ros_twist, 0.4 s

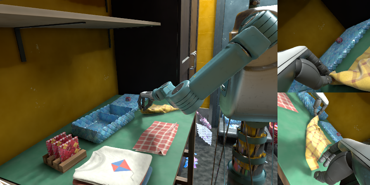R 338 -228 832, 16 6 -99, 93 34 17, 24, tips 15 27 124, 21 67 125, 4 66 125. L 554 7 852, 40 -11 -91, -88 24 -42, 0, tips 14 -34 124, 21 -47 124, 5 -46 125. Base. Camera 169 944 1258, 38 -88 -30, -92 -38 -5

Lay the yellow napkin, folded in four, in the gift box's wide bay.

right_twist: {linear: {x: -0.015, y: -0.018, z: 0.026}, angular: {x: 0.00, y: 0.01, z: -0.01}}
right_gripper: {position: 0.024}
right_thumb: {thumb_x: 0.000, thumb_y: 0.000, thumb_z: 0.000}
right_index: {index_x: 0.000, index_y: 0.000, index_z: 0.000}
right_middle: {middle_x: 0.000, middle_y: 0.000, middle_z: 0.000}
left_twist: {linear: {x: 0.000, y: 0.000, z: 0.000}, angular: {x: 0.00, y: 0.00, z: 0.00}}
left_gripper: {position: 0.000}
left_thumb: {thumb_x: 0.000, thumb_y: 0.000, thumb_z: 0.000}
left_index: {index_x: 0.000, index_y: 0.000, index_z: 0.000}
left_middle: {middle_x: 0.000, middle_y: 0.000, middle_z: 0.000}
cmd_vel: {linear: {x: 0.000, y: 0.000}, angular: {z: 0.000}}
